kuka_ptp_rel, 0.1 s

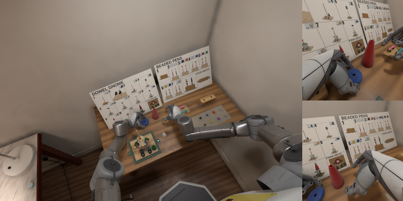R joints 17 39 -59 95 -22 -60 145, 617 -228 79, 51 40 -77, 62 -79 0, 42, tips 12 11 134, 16 91 135, 7 47 81, -11 44 72. L joints 60 5 -125 28 32 25 107, 678 -93 17, -30 -45 -84, -84 54 1, 33, tips 13 -16 134, 16 -83 136, 7 -47 71, -11 -45 63. Torso joints 893. Camera 239 44 983, 48 -24 -84, -56 -82 -9

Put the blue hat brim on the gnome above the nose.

R: PTP_REL {A1 0.01, A2 -0.02, A3 -0.01, A4 0.05, A5 0.00, A6 -0.09, A7 -0.03}
R: GRIP(42.5)
L: PTP_REL {A1 -0.66, A2 2.28, A3 6.90, A4 2.86, A5 -10.03, A6 -2.23, A7 3.45}
L: GRIP(18.2)
L: SET_index({index_x 0.2, index_y 1.0, index_z -0.7})
L: SET_middle({middle_x 0.0, middle_y -0.5, middle_z -1.9})
